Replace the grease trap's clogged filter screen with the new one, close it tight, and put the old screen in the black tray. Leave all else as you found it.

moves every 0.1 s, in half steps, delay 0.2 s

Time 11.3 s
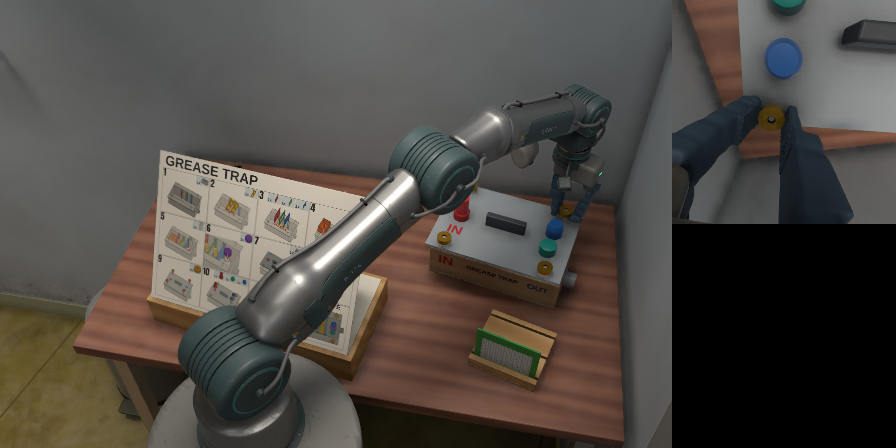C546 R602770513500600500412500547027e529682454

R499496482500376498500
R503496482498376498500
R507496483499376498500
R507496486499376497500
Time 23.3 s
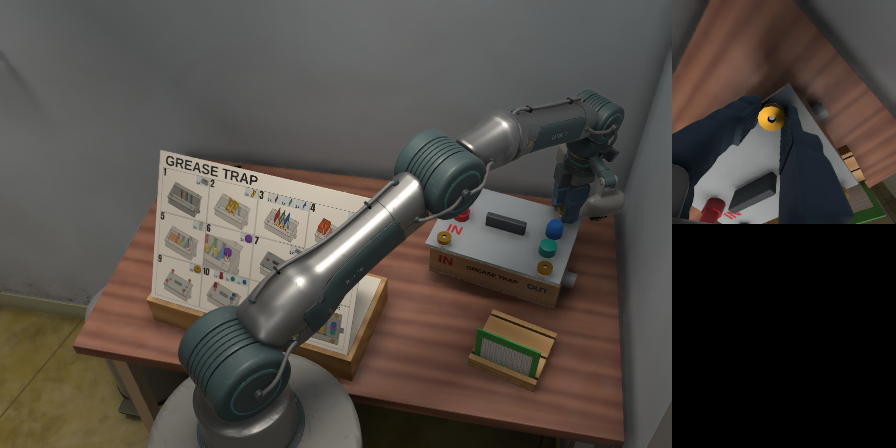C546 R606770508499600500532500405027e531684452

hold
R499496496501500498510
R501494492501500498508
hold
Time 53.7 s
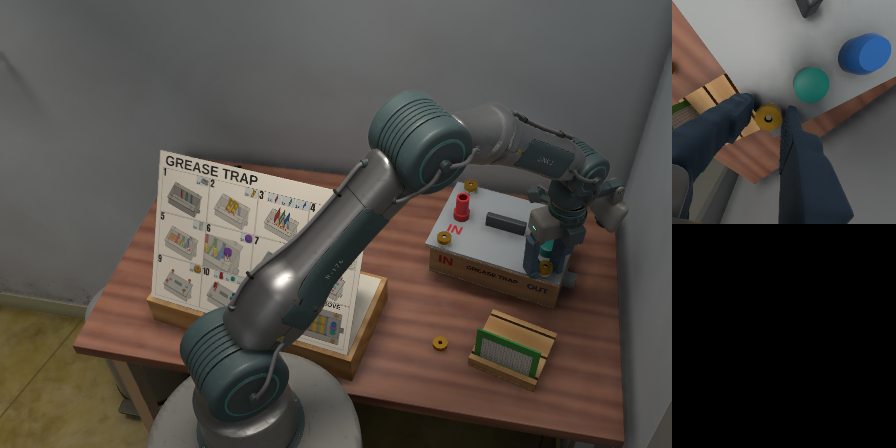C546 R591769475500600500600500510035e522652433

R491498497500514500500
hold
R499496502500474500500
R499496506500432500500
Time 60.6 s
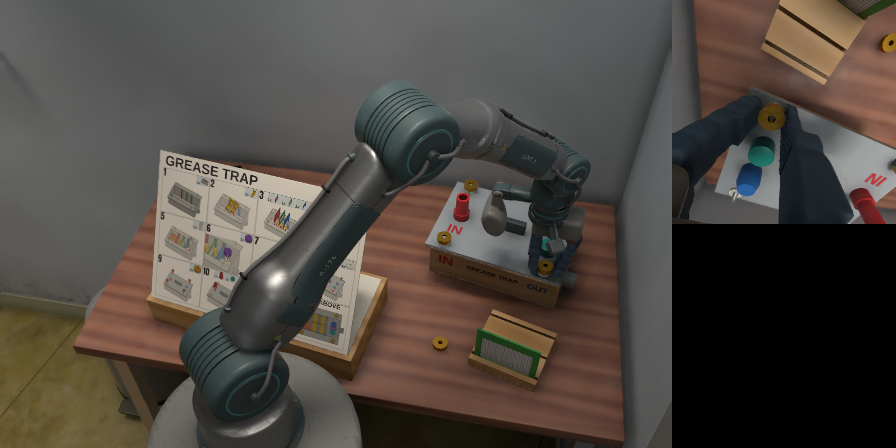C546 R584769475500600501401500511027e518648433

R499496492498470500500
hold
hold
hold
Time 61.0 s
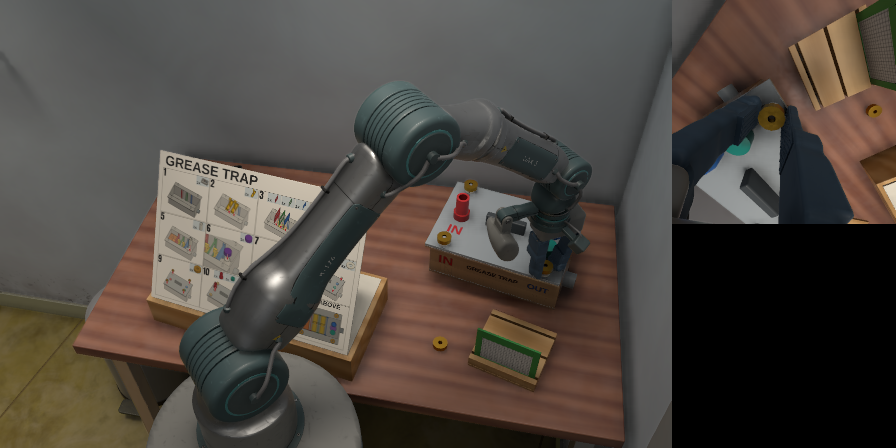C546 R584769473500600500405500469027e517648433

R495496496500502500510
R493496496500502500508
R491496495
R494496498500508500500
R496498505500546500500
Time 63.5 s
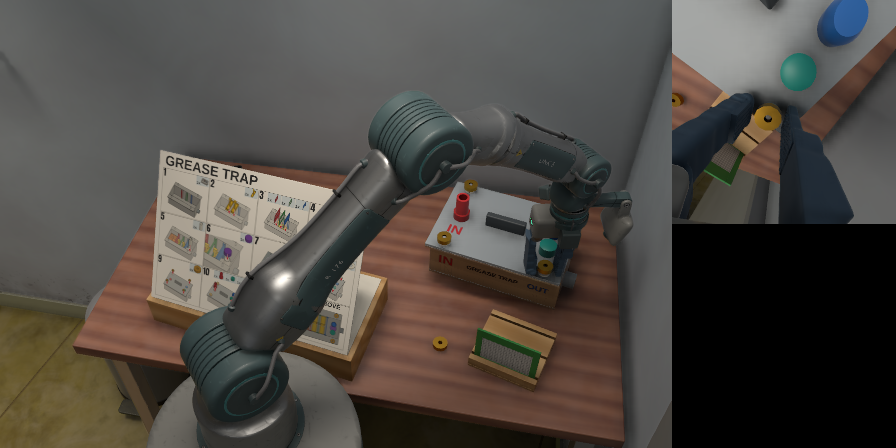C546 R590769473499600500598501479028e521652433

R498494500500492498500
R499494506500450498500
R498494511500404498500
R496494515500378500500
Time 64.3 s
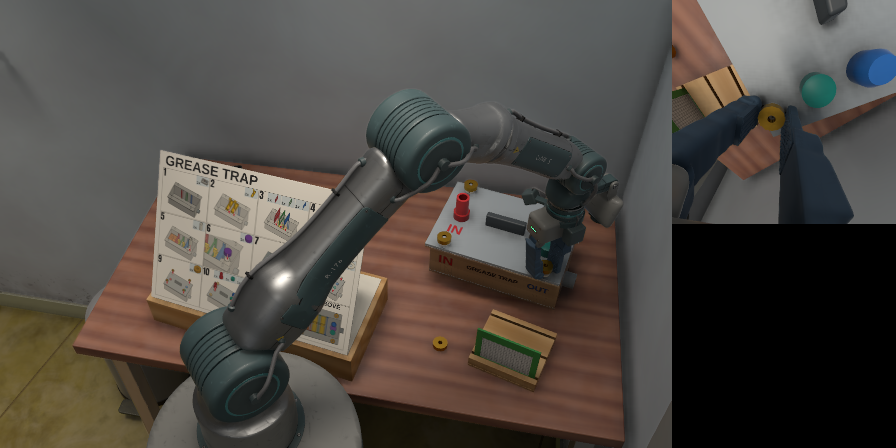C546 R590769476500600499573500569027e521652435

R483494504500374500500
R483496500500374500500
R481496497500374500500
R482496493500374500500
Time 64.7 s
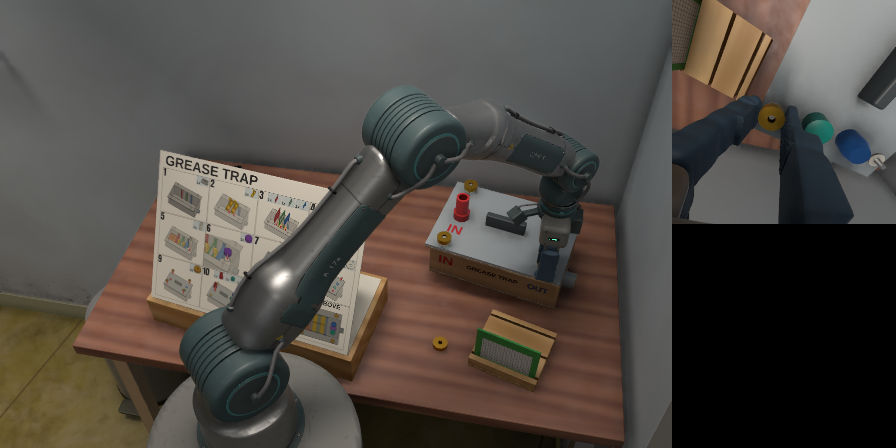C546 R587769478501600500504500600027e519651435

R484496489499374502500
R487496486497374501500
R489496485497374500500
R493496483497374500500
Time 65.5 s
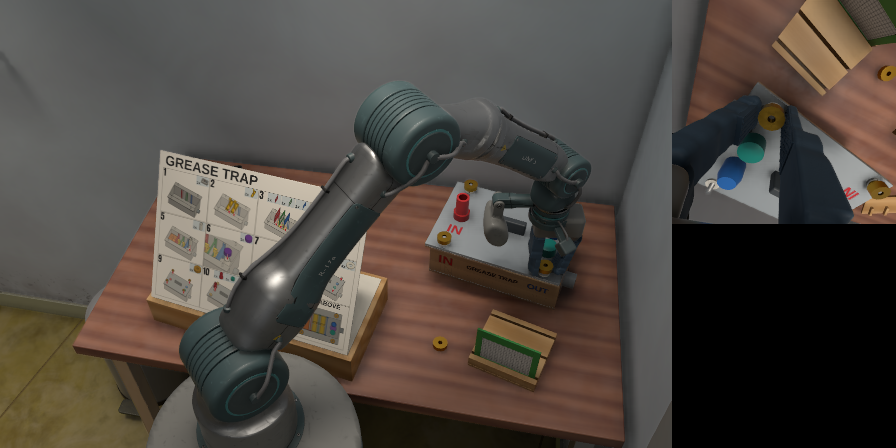C546 R584769474500600501401500488027e517648432

hold
hold
R498482498500504500500
R494468497500514500500
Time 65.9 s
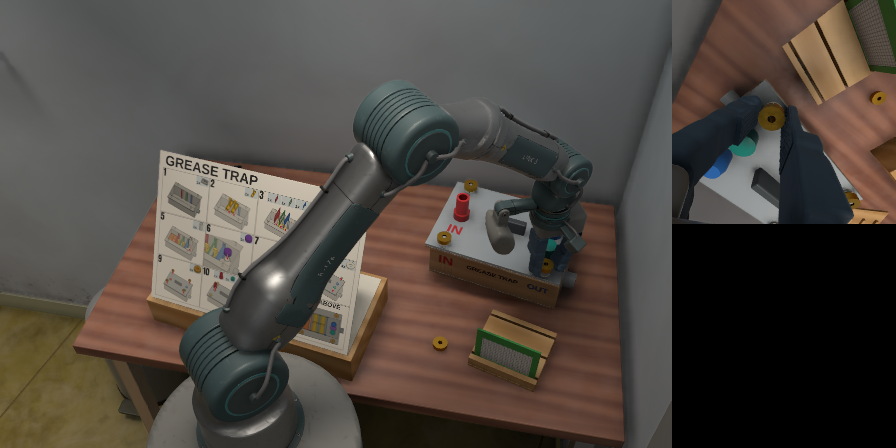C546 R584768474500600500401500483027e517648432

R485456490500540498500
R471458478500564500500
R442478461500574500500
R417502445500572502500
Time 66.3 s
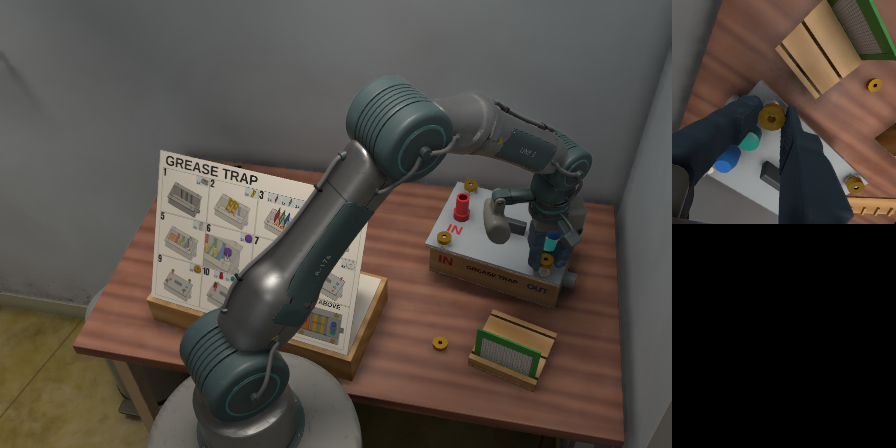C546 R581761472500600500400500508027e513643430

R404520435500570500500
R402526433501568502500
R402532435501568502500
R403536437499568503500
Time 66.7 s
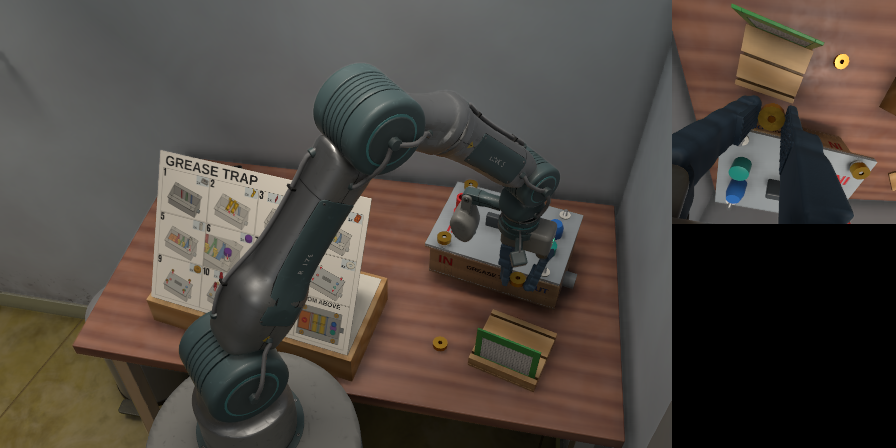C546 R563764460501600500416500555027e503634424

R404540437498568501500
R407544439499566501500
R418558443500566500500
R432574453500566500500
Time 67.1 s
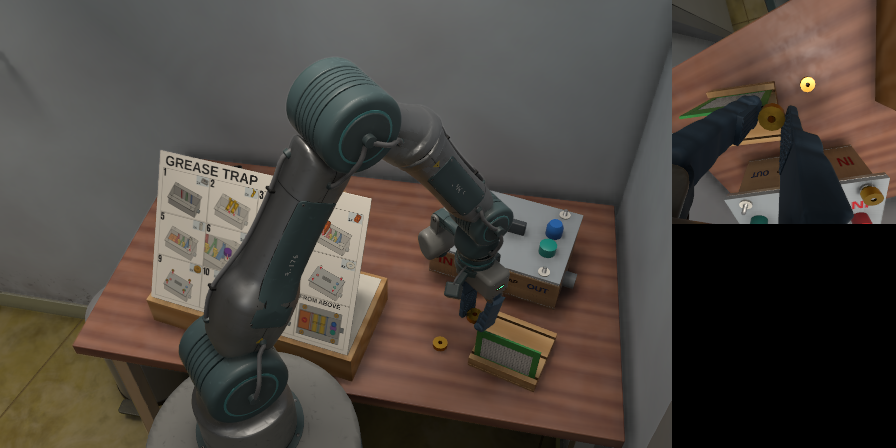C546 R542774447500600500456500590027e497630420

R455592468500562500500
R476598483500556500500
R489584492500542500500
R494560496502528500500
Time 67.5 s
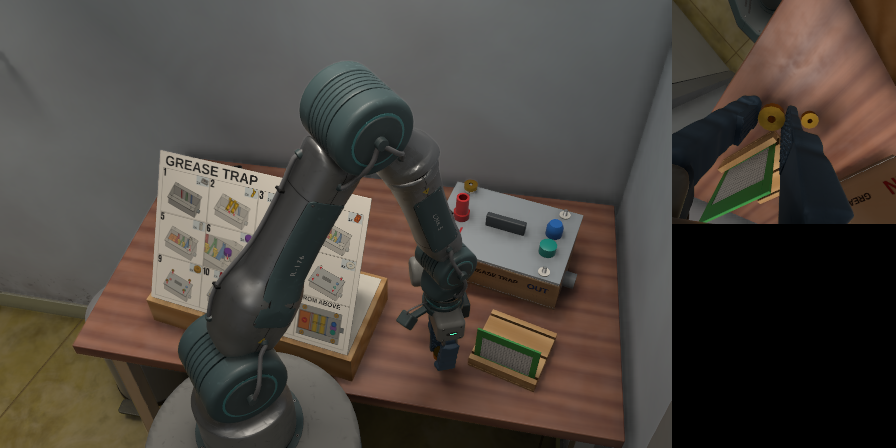C546 R534793441500600500497500600027e506636424

R496538498
R498524498500504500500
R500512498
hold
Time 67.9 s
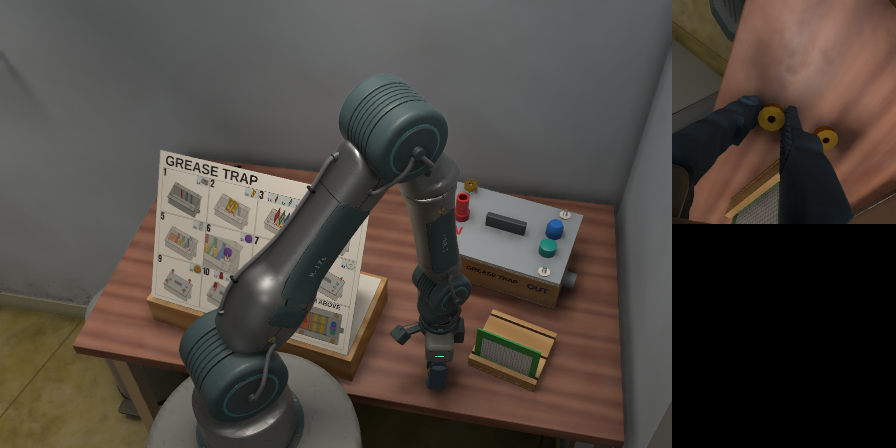C546 R534800441500600500505500600027e514643429

hold
R500498498
hold
hold
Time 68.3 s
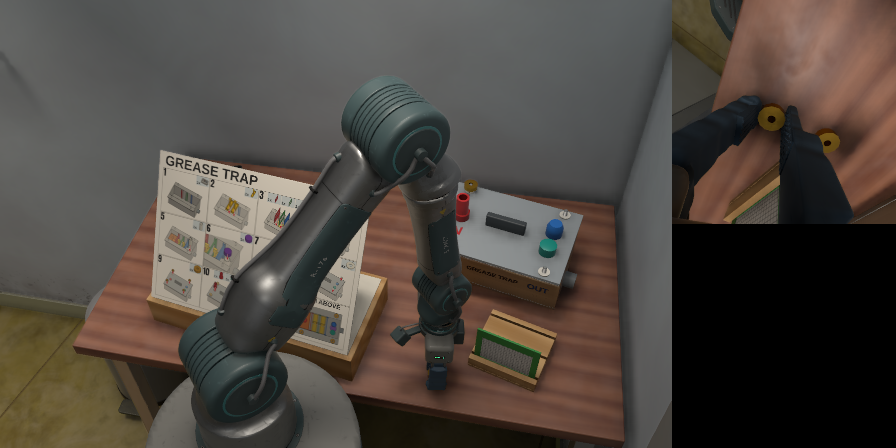C546 R534800441500600500505500600027e514643429

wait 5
R498498498500500500511
hold
hold
hold
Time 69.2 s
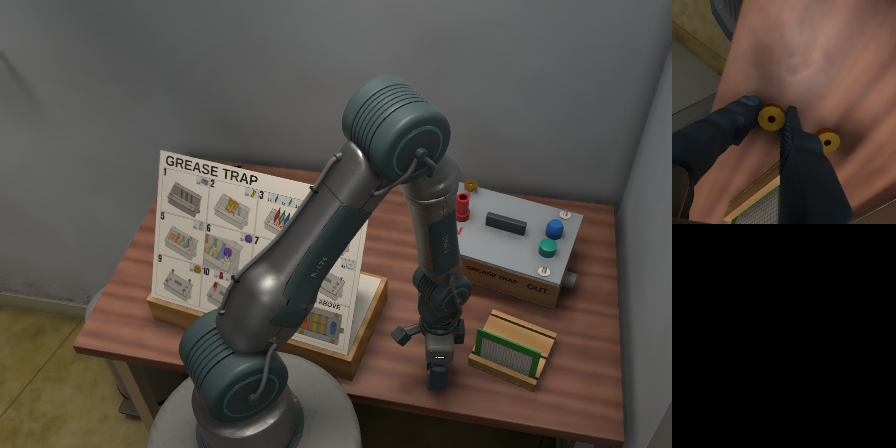C546 R534800441500600500505500600035e514643429

hold
R498492500
R498484504
R498470506502510498500
R500454504502522498500
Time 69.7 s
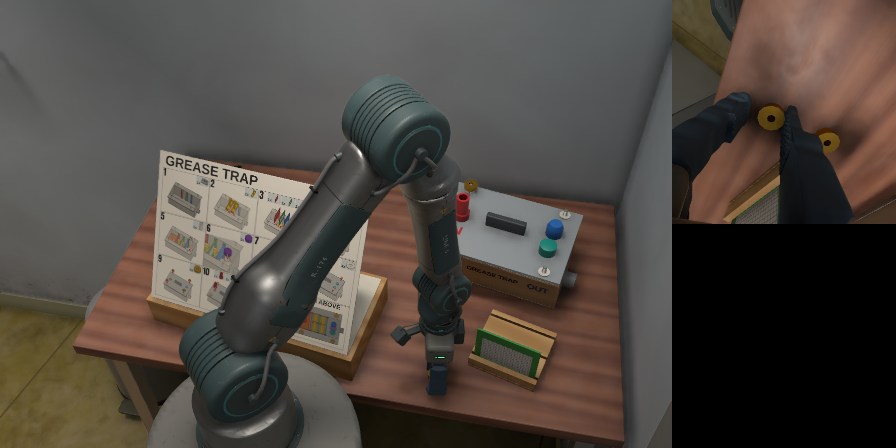C546 R534799441500600500505500600038e513642429

R503440514500542500500
R508430531500562502500
R512430559500570502500
R519434580500566500500
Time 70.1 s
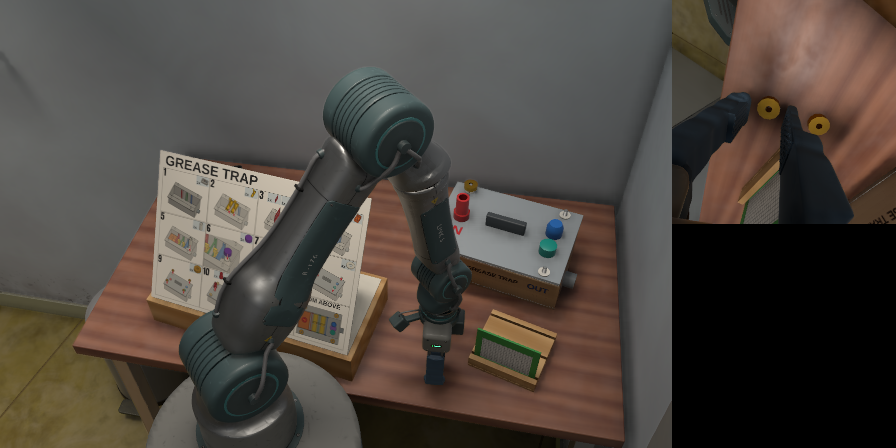C546 R535789445500600500532500595038e504635426

R521440592500562500500
R522442595502560499500
R521442593503560500500
R522442593503560500500
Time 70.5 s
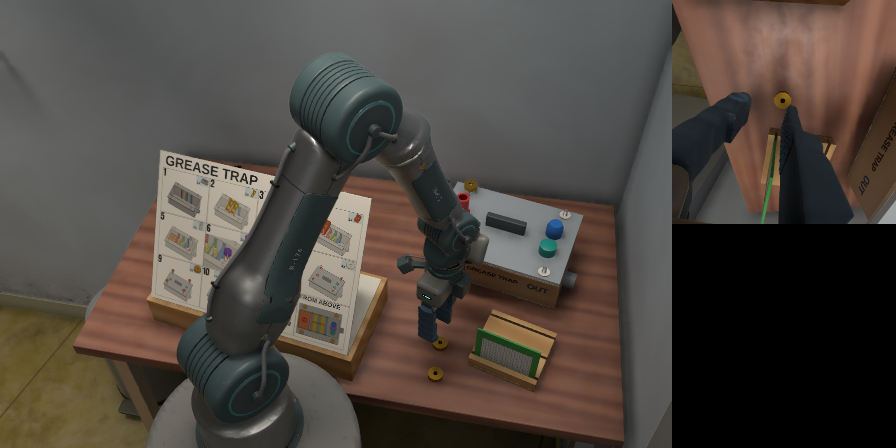C546 R538778460500600499566501575038e497633429

R522442593502560501500
R521442592502558501500
R520448589502562501500
R516456579500570500500
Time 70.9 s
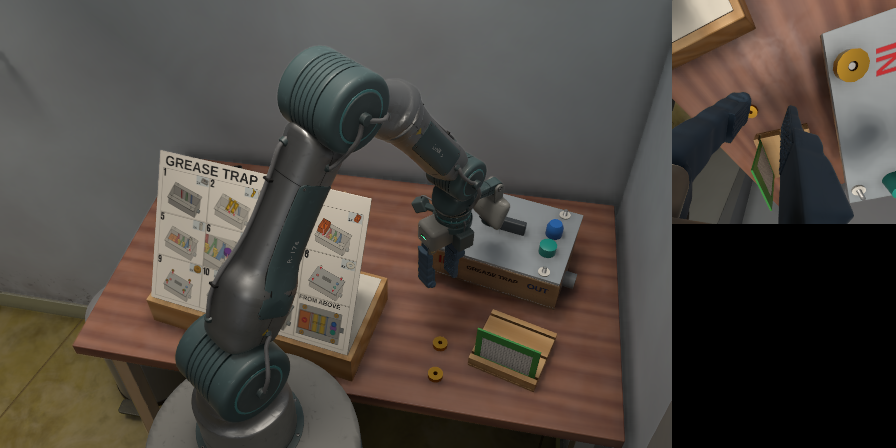C546 R544765482500600500593500537038e495634434

R512472557500570500500
R506490529502562498500
R502500508502544498500
hold
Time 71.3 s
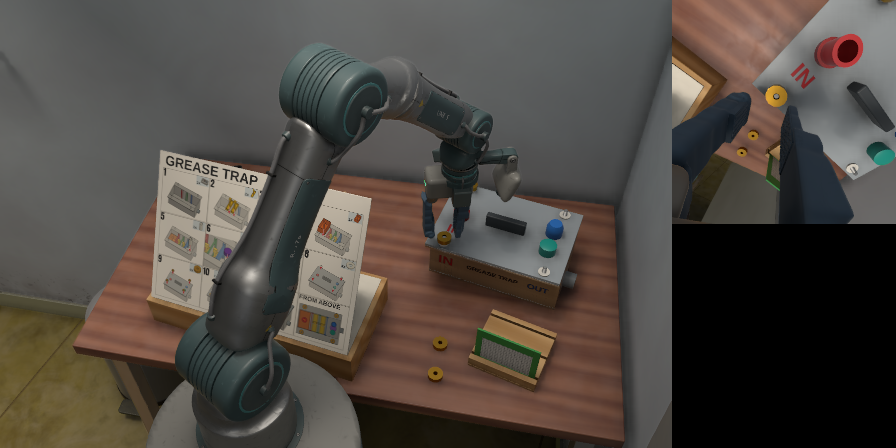C546 R546759495500600499600500491038e495636439

hold
R497502496500500500497
R497520496
R497538496
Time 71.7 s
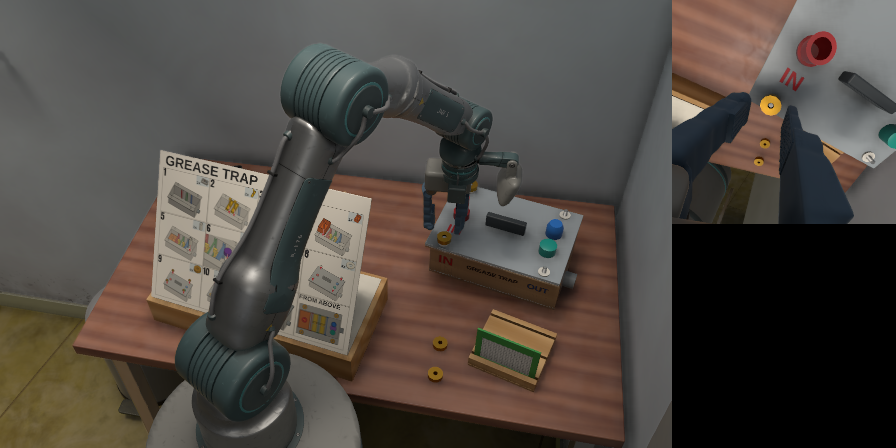C546 R547760495500600500598500482038e495637439

R498546498
R498540498
R498522498502498500500
R497506496
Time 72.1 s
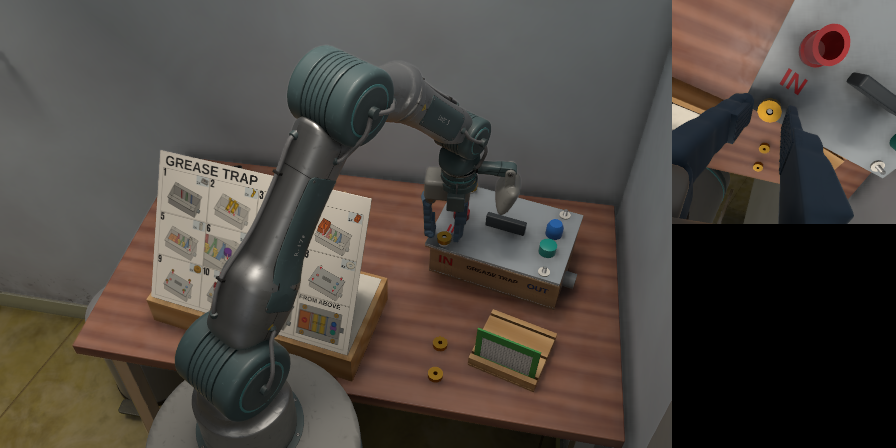C546 R546768495500600499598500481035e498640442

R497496496502500500500
hold
R500498498
hold
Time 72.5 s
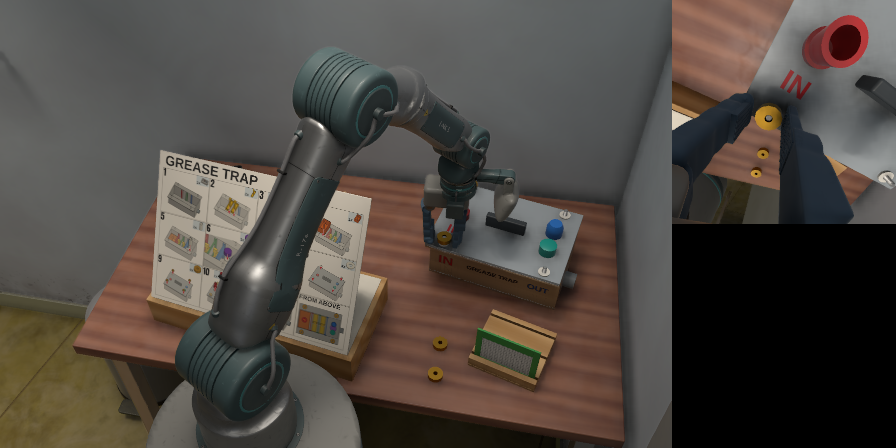C546 R546769495500600500598500482035e498640442

hold
R500496498
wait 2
R500498498
hold
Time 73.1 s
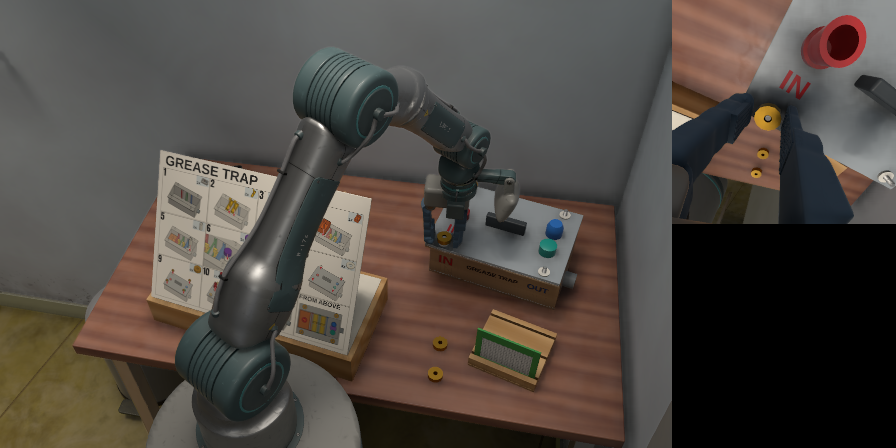C546 R546770495500600500598500482035e499640442

hold
R496498499500500500488
R492496500
hold
R500496498500492500500
R500496502500454500500
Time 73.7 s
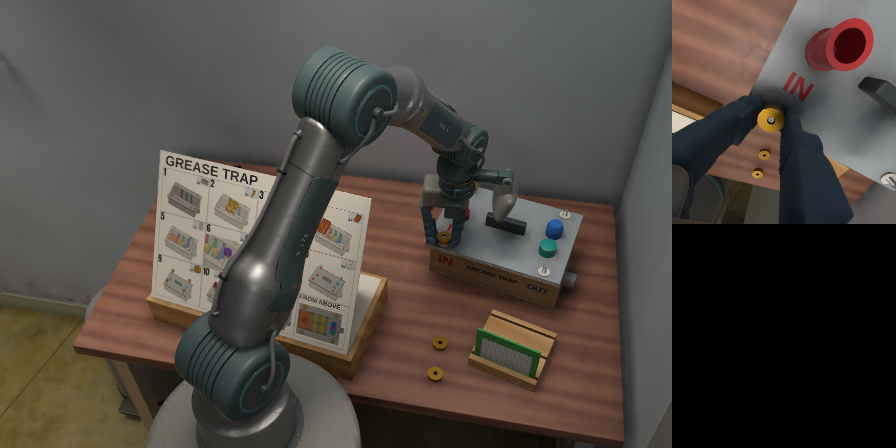C546 R545770495500600500598500482027e498640443

R499496508500410500500
R497494512502384498500
R495494511502378498500
R492494510503380499500
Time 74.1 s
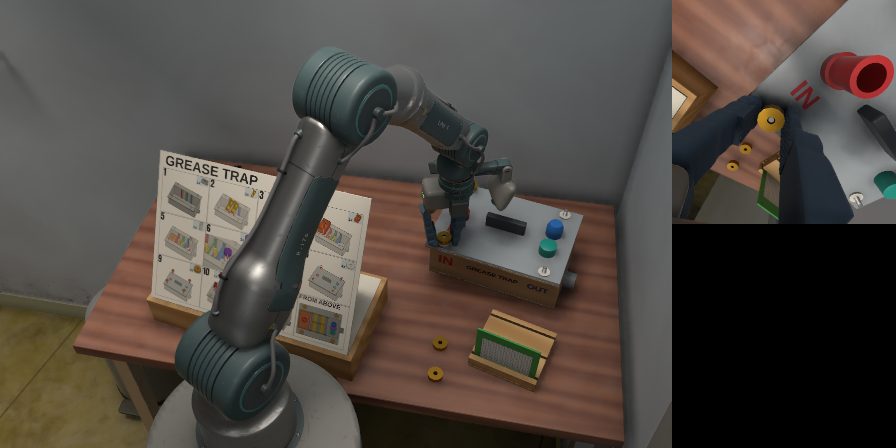C546 R545770497500600500595500532027e498641444

R490496508500380500500
R489496506500380500500
R488496504502380499500
R487496501502380499500
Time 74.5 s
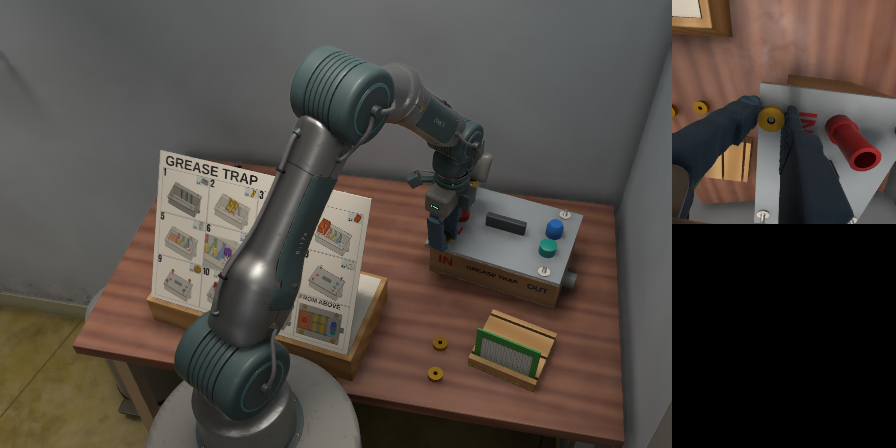C546 R543770499500600500530500595027e497641445

R487496498500380500500
R488496496500380500500
R487496493500378500500
R489496491501378498500
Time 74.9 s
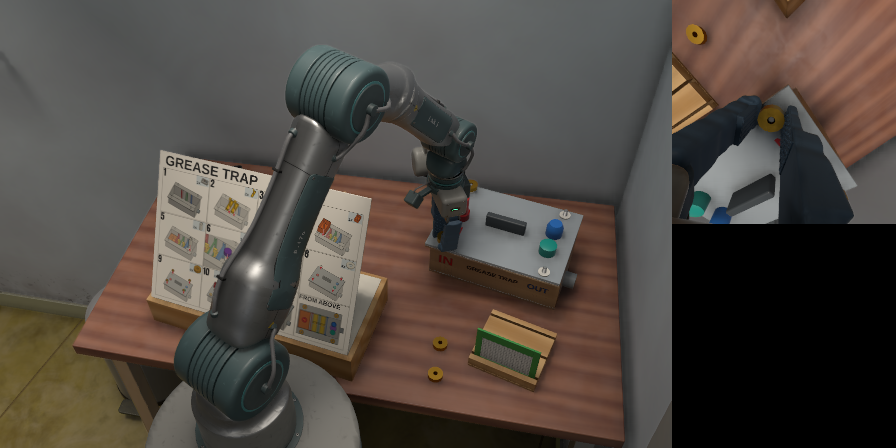C546 R540770499500600500449500586027e496640444

R491496488501380498500
R494496487500380500500
R497496486499380498500
R500496485499380498500
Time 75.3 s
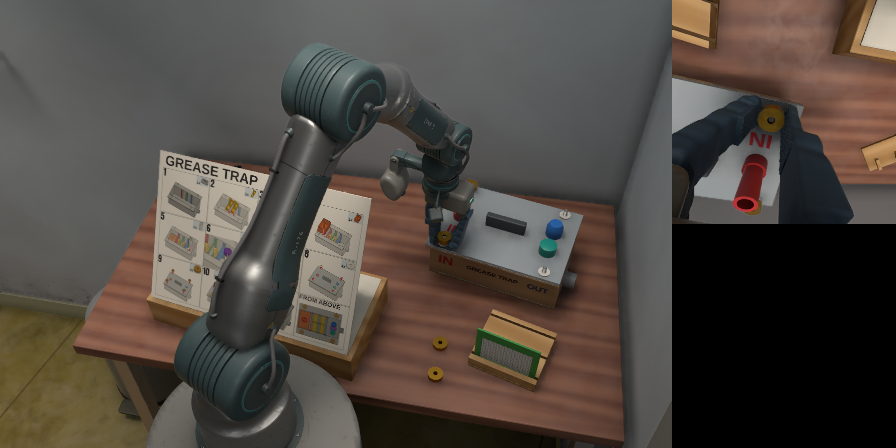C546 R539770497500600500404500530027e495639443

R503496486500380498500
R506496487500380498500
R508496488501380498500
R511496490501380498500
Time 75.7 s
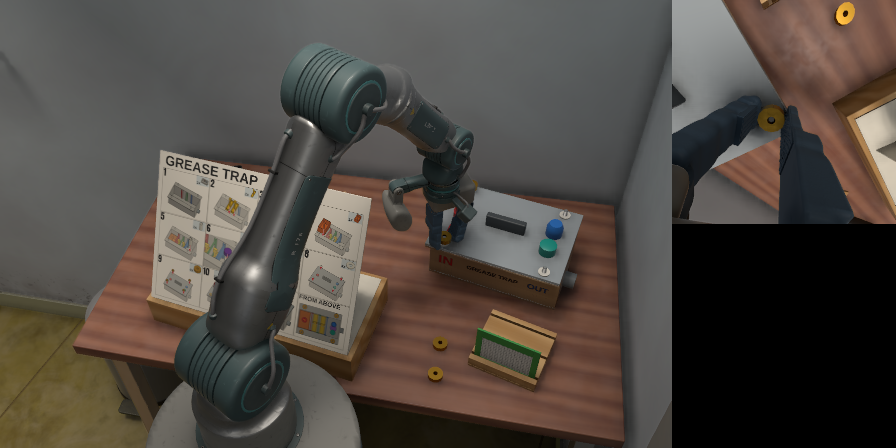C546 R539770494499600500414499449027e495638442

R512496492500380497500
R514496495500380497500
R514496496501380497500
R515496501502380498500
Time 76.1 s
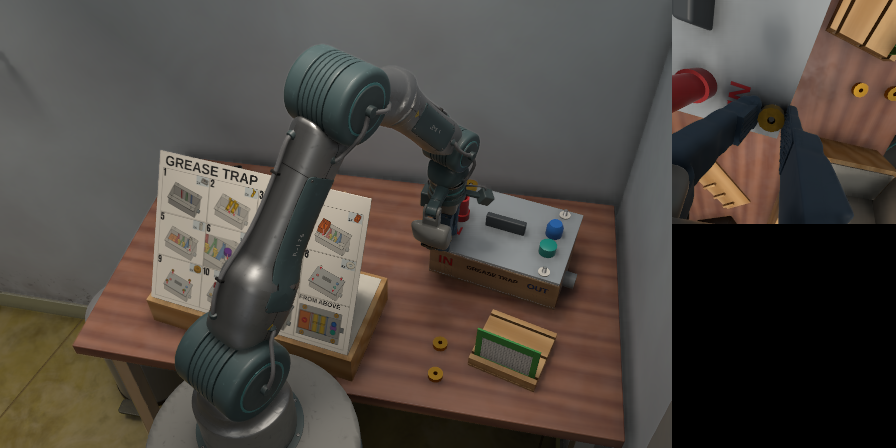C546 R541770492499600500481499402027e496638441

R512496502502386498500
R508496502502426498500
hold
R501496498501496498500
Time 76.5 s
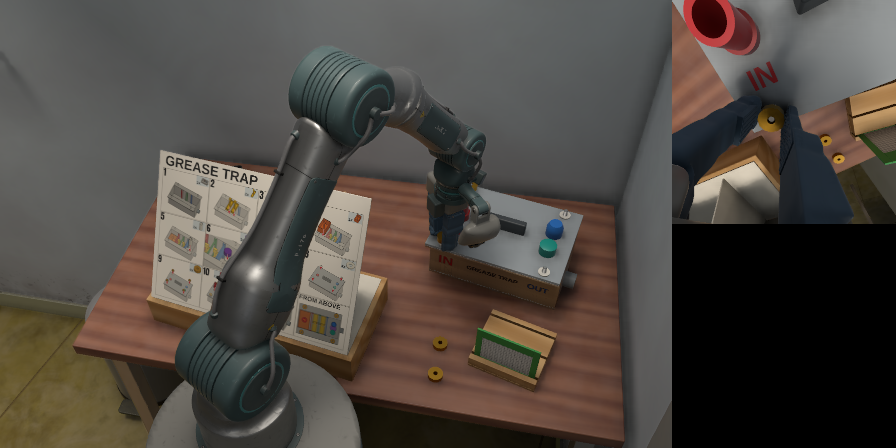C546 R544770493499600500553500415027e498639441

hold
hold
R500496496501500498510
R503494492501500498508
hold
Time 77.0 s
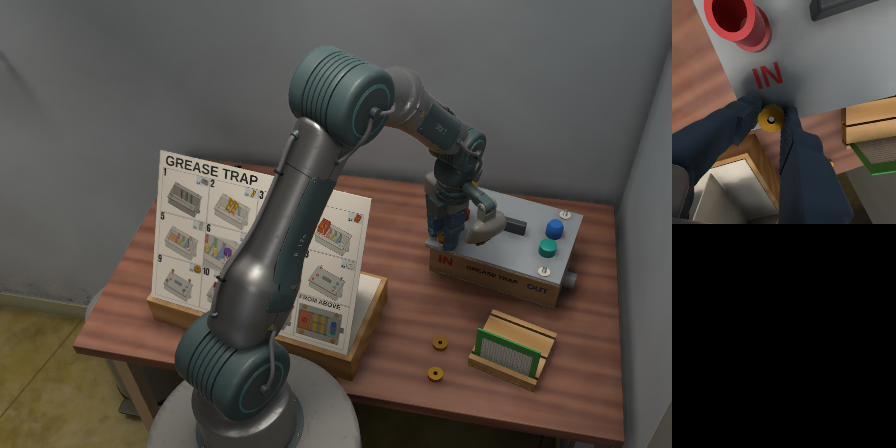C546 R544770493500600500553500415027e498639441

R500496493500510500500
R490498494500550500500
R484498492500592500500
R480496495500618500500
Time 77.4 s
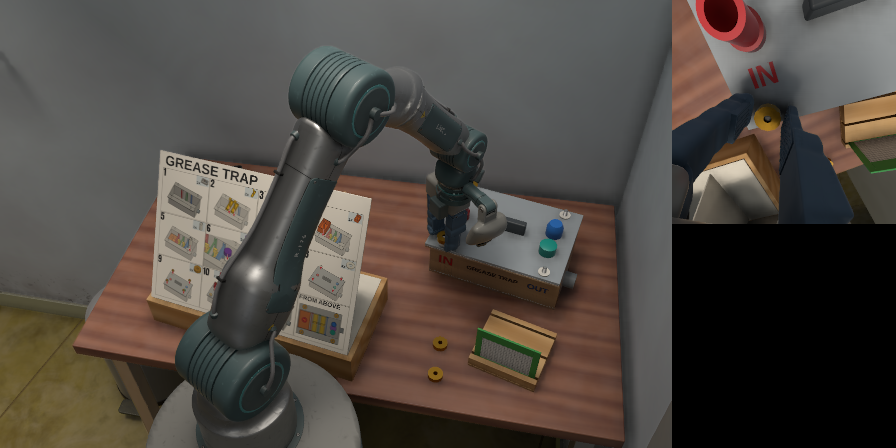C546 R544769492500600500542500409035e497638441

R480496499501622502500
R480498503500622502500
R483498505500622502500
R484498509500624500500
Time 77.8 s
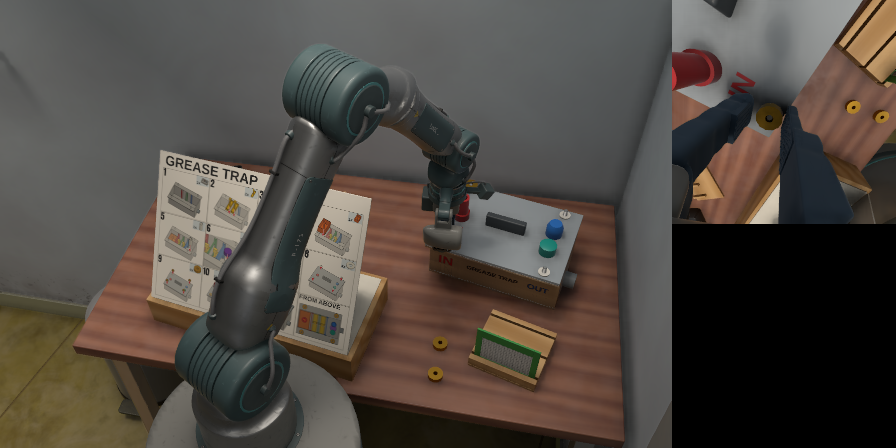C546 R540769492500600500461500408035e495637440

R488498511500624500500
R491498513501622501500
R494498515502622501500
R497496516501622503500
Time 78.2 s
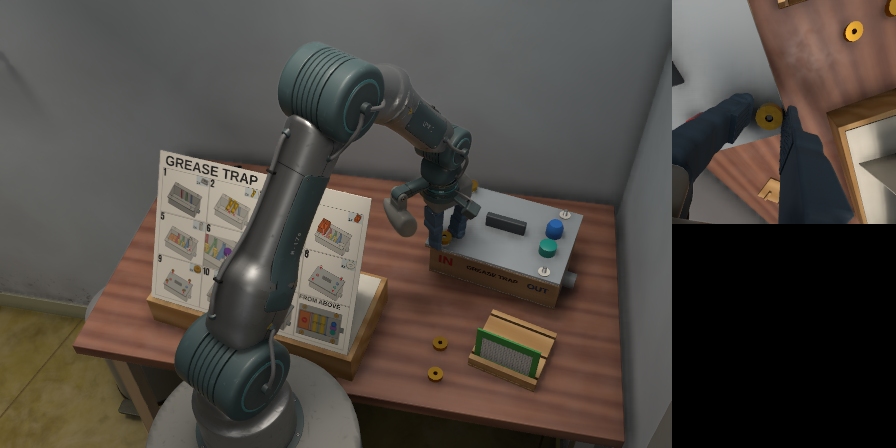C546 R538769495500600500405500469035e494638442

R500496516500622502500
R506496513500624500500
R508498512500624500500
R512498509503622501500
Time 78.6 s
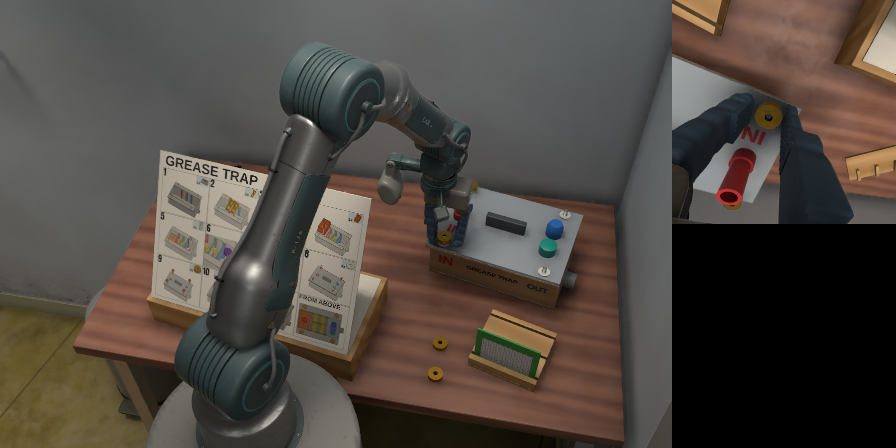C546 R538769498500600500415500552035e495639444

R515498507501622501500
R516496501500622500500
R517496500500622500500
R515496496500622500500
